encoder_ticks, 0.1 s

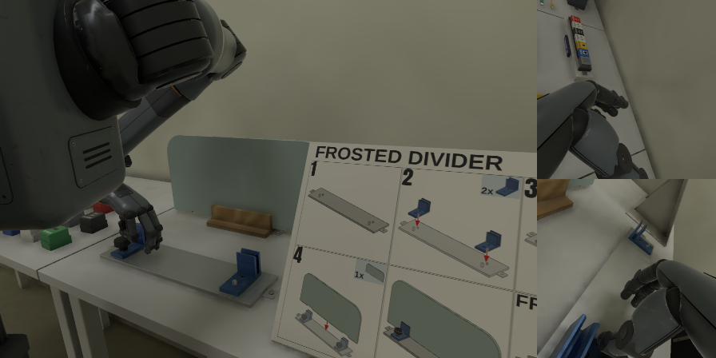R joints 92 25 -108 96 -74 89 21, 333 -39 45, 0 0 -100, -47 -88 0, 53, tips 29 12 123, 27 82 125, 6 82 124, -13 41 66. L joints 34 69 -7 129 -122 75 -45, 541 124 372, 54 -75 -38, -63 -66 40, 96, tips 17 13 122, 29 -106 123, 6 -107 125, -18 -107 121. Torso joints 674. Base. Camera -323 -358 363, 96 6 -28, 4 -100 -5
3098,2334,817,3141,1208,3061,2284,53,29,12,123,27,82,125,6,82,124,-13,41,66,2432,2838,1964,3518,657,2897,1538,96,17,13,122,29,-106,123,6,-107,125,-18,-107,121,674,0,0,2048

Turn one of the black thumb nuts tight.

3095,2296,825,3127,1218,3065,2296,48,20,18,123,27,82,125,6,83,124,-13,41,66,2423,2842,1971,3517,661,2891,1534,96,17,13,122,29,-106,124,6,-107,125,-18,-107,121,674,0,0,2047
